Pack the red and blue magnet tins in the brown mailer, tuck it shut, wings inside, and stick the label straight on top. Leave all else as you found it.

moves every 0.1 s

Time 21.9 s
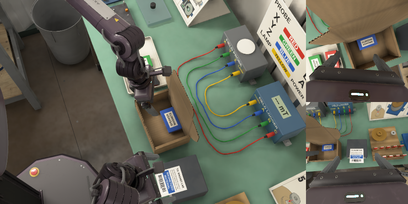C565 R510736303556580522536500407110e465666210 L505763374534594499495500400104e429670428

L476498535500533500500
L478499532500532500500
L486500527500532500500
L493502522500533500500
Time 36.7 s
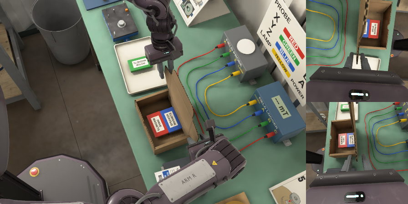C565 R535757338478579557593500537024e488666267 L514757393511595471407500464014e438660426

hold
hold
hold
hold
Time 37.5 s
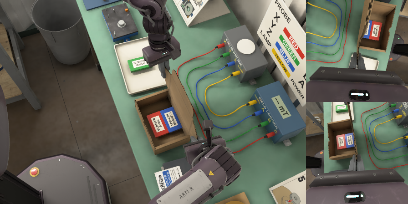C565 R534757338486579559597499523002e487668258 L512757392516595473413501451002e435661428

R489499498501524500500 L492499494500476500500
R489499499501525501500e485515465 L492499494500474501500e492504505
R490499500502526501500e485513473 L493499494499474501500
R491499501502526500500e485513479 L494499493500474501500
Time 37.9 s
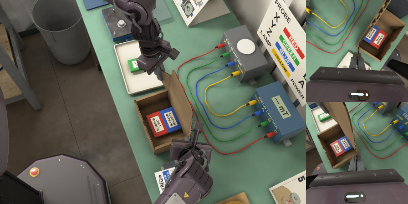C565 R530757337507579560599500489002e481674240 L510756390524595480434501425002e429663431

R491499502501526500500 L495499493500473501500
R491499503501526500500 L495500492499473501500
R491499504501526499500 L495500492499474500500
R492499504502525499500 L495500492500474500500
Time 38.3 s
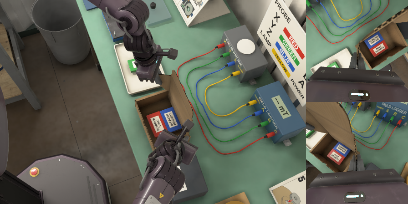C565 R527757338531579552586499450002e475680234 L508757387531595491470500405002e427666431

R492500505503525497500 L496500491500474499500
R492501505503525495500 L496501491500475496500
R492501505505524493500e493514509 L495502490500476494500
R491502505506523491500e496512511 L495502490500476492500
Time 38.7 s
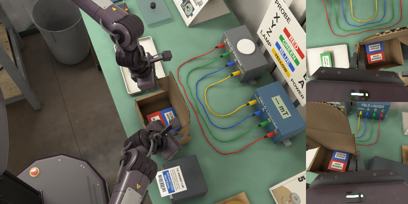C565 R524757340554575539560498420002e471687236 L507757383538592505509502400002e427671429

R491504504507521489500e499509515 L495504491501479488500e500511494
R490506503509517486500 L495506492502483485500
R491507501509512484500 L495507493502488483500
R492508500508506483500 L494507494503493482500
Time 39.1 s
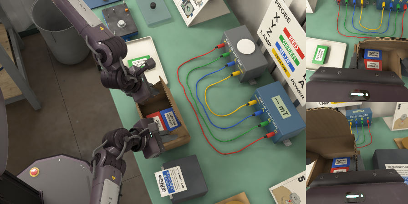C565 R520760341578555529535501406002e472690245 L505760379556580522538499407002e425675428

R493509499507502482500 L493508496505497482500e512490498
R494509498507501482500 L494509496506499482500e527484490
R495508498505500485500 L496507498505500486500e529487484
R497505498503499489500 L497505499504501491500
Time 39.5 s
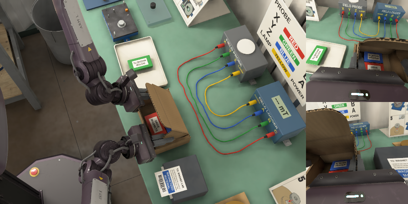C565 R518764341589532533534502406002e470694258 L503764378573561530539498408002e435670424

R498503499502499493500 L498502499502500495500
R498501499501500497500
L498499500500500500500
hold
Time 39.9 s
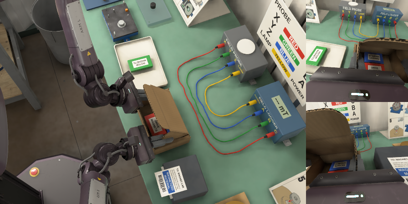C565 R518764341590528533534502406002e468696260 L503764378575558530539498408002e439669421

hold
hold
L499499499499500500538
hold
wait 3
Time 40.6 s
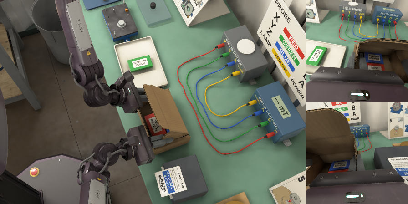C565 R517764341590528533534502406002e468696260 L503764379575559530538498408019e439668421

L499499499
hold
hold
L496499498
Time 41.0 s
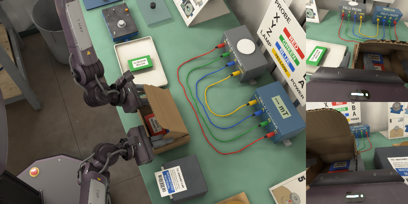C565 R517764341590527533534502406002e468697261 L503764379575559530538497408040e439668421

L490497496
L483494493501501501500
L475491491502503502500
L473486493503508505500
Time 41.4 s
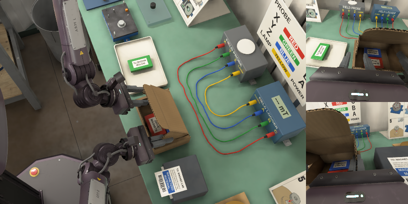C565 R517764341590527533534502406002e468697261 L496762376575560529536499407040e440666422

L477481498505515510500
L481478503507521514500
L483475504507525516500e451480541
L487473504508527516500e449485534
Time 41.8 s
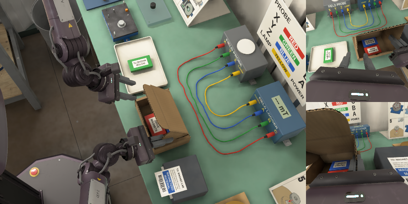C565 R517764341590527533534502406002e468697260 L486751376566574510501513401040e427656435

L491474504508527516500
L496474503508526516500
L502472502509526517500
L507471500509527518500
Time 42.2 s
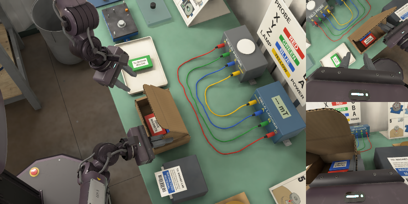C565 R517764341590527533534502406002e468697260 L486739377548588496457519412040e417647441

L511473498510527519500e530473485
L515477494510527519500e541475477
L523483485509527518500e549478466
L528491478509526517500
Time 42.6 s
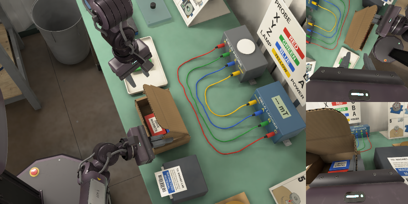C565 R517764341590527533534502406002e468697260 L492731375522597493424513436040e433636432

L530496474508523515500
L528502474506519512500
L521511478504512508500
L513518484503507504500
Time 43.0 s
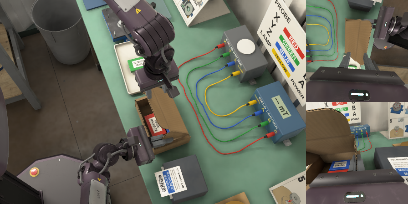C565 R517764341590527533534502406002e468697260 L506734364501600499407501463040e453635411

L505523492
L501526498500501500500
L499529500500500500500
L499530501
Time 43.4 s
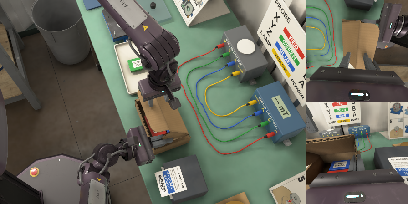C565 R517764341590527533534502406002e468697261 L506745362499600499406499465041e456641405

L501528501e504514492
L501523501
L499517501
L499510501
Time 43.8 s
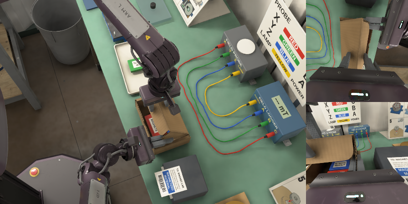C565 R517764341590527533534502406002e468697261 L507752362499600500406499465040e457646403

L499504501
hold
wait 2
R499499500500500500532
hold
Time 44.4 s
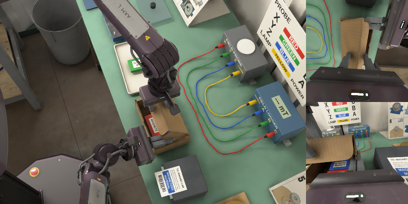C565 R517764341590527533534501406002e468697261 L507753362500600500406500465041e457646403

hold
hold
hold
hold
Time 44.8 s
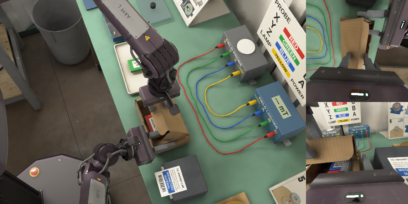C565 R517764341590527533534502406033e468697261 L507753362500600500406500465041e457646403

hold
hold
R497499499
R492498497
R484496494e493506490 L498502500500500499500
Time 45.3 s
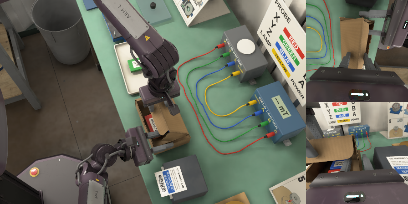C565 R515764340590527533534502406034e468697260 L507753362500600500406500465041e457646403

R474493490498499499500e487510484 L497504500501500496500
R467491483494496497500e485509478 L495506499503499492500
R465488476487492494500e485506469 L492510499505499487500
R465487470481489491500e485503461 L491512498506500483500
